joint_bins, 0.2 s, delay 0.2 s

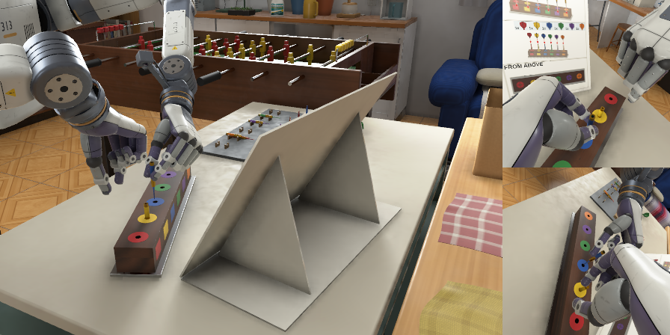R joints 76 87 -75 120 117 -65 -48, 398 -302 134, 0 0 -100, 25 97 0, 10, tips 15 29 124, 15 64 125, 6 43 74, -10 40 66, -22 39 60. L joints 106 5 -124 97 6 0 157, 440 -209 109, -46 -56 -69, -77 63 0, 0, tips 15 -38 125, 16 -55 126, 7 -44 66, -10 -42 59, -21 -41 54. Torso joints 585. Base. Camera 651 -969 448, -5 92 -40, 100 5 0

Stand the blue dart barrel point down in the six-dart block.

128 128 128 128 128 128 128 25 128 128 128 128 128 128 128 128 128 128 128 128 128 128 128 124 127 128 127 127 126 125 0 128 128 128 128 128 128 128 128 128 128 128 128 128 128 128 128 128 128 128
